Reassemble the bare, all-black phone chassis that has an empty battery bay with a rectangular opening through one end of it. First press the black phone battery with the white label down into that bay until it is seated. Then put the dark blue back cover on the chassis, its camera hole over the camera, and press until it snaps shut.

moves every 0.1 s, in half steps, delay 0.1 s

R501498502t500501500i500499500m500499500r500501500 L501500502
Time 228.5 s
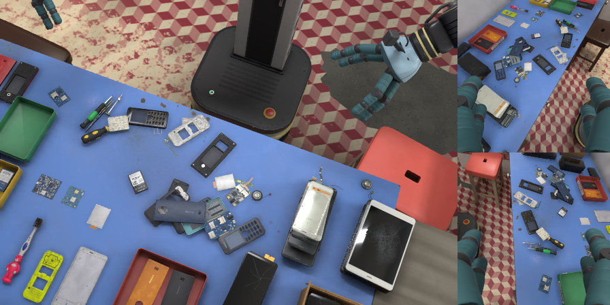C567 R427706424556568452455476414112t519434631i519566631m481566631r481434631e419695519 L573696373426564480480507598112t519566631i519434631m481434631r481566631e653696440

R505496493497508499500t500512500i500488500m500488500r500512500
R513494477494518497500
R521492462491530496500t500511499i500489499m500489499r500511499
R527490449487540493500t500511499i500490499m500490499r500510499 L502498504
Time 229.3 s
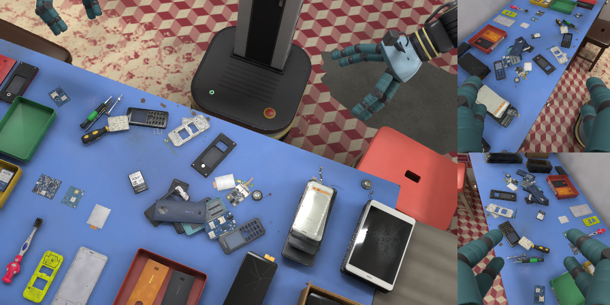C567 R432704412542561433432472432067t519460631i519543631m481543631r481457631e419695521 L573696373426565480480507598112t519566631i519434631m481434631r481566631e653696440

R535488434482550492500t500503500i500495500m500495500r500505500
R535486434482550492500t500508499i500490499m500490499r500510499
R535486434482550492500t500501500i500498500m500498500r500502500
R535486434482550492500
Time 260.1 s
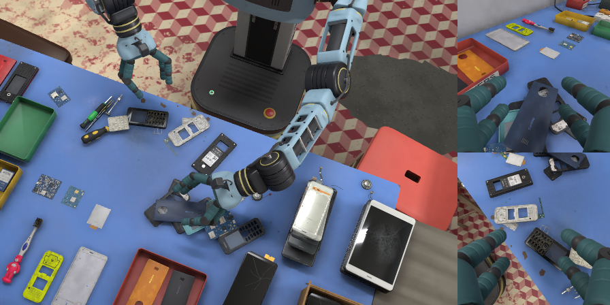C567 R469742398530582451415501448060t519462631i519538631m481538631r481463631e430751474 L492756327413544476471495596060t519538631i519462632m481462632r481538632e576745406

hold
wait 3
R503498501 L503498505
R504498500
hold
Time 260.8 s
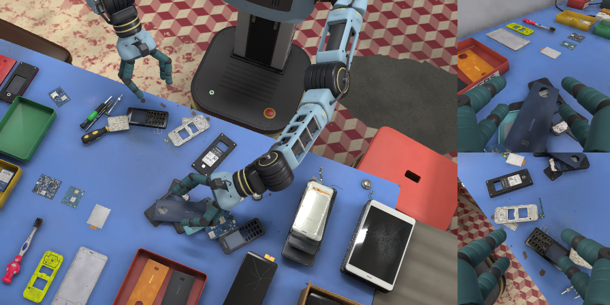C567 R469742398530582451415501448060t519462631i519538631m481538631r481463631e430751474 L491756327413544476471495596060t519538631i519462632m481462632r481538632e576745406

L503496505
hold
hold
hold
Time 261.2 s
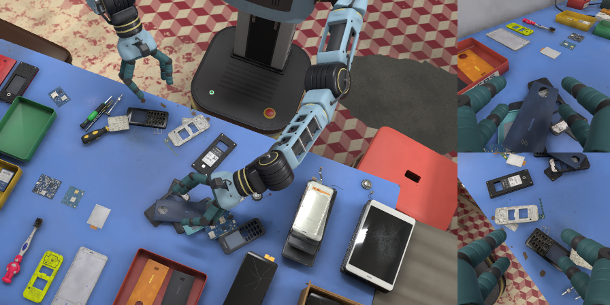C567 R469742397530582451415501448060t519462631i519538631m481538631r481463631e430751473 L492756327413544476471495596060t519538631i519462632m481462632r481538632e577746406

L504516503
L504534503500498500500
L504544503
L504542503
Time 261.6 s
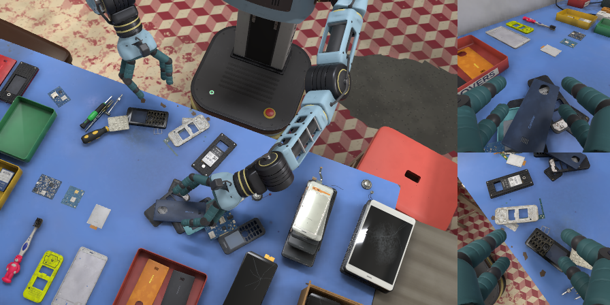C567 R469742397530582451415501448060t519462631i519538631m481538631r481463631e430751473 L492759327414544476470495595060t519538631i519462632m481462632r481538632e577747406

L502532504
L502524504
L503516505502500499500
L505508509
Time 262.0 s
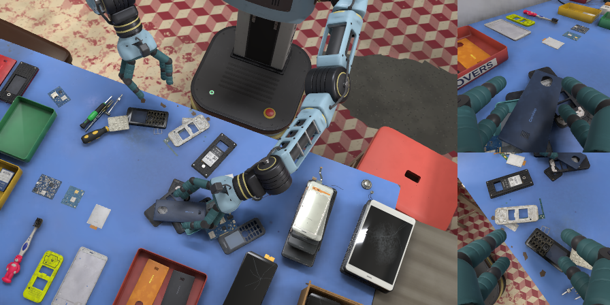C567 R469742397530582451415501448060t519462631i519538631m481538631r481463631e430751473 L492764327414544475470495595060t519538631i519462632m481462632r481538632e578750406

L508504514503502496500
L509500518502502495500
L511498521501504493500
L512498523502504492500
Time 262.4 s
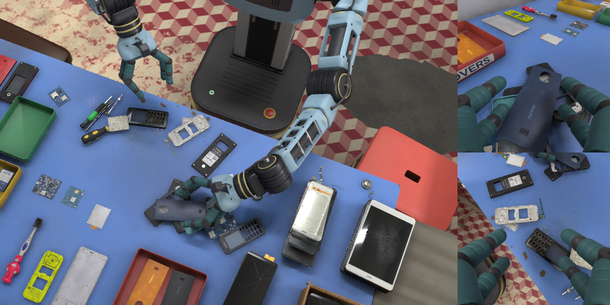C567 R469742397530582451415501448060t519462631i519538631m481538631r481463631e430751473 L493765328414546476470494595060t519538631i519462632m481462632r481538632e579752406

L513498525502504492500
L512498523502504492500
L511498521
L509498518502504495500
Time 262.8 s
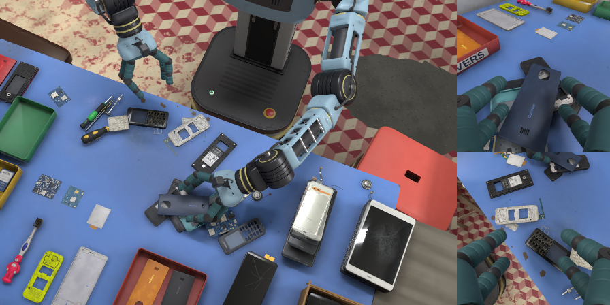C567 R469742397530582451415501448060t519462631i519538631m481538631r481463631e430751473 L494765332416550478472495596060t519538631i519462632m481461632r481538632e583753406

L507500510
L504498503
hold
hold
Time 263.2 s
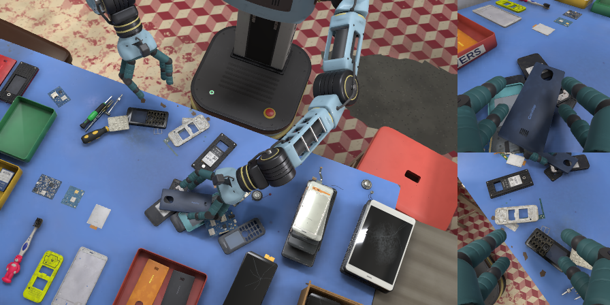C567 R469742397530582451415501448060t519462631i519538631m481538631r481463631e430751473 L495765333417552480473495596060t519538631i519462632m481461632r481538632e584754406

hold
hold
L505502502495512503500
L508504502489522506500
L511506503486530508500
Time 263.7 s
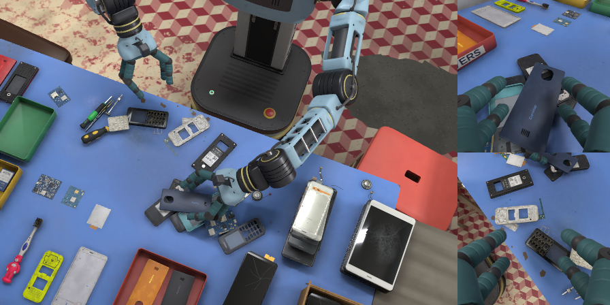C567 R469742397530582451415501448060t519462631i519538631m481538631r481463631e430751473 L495765333416551482476495597060t519538631i519462632m481461632r481538632e583753406

L511506503485532506500
L508502502489524506500
L505500504
hold
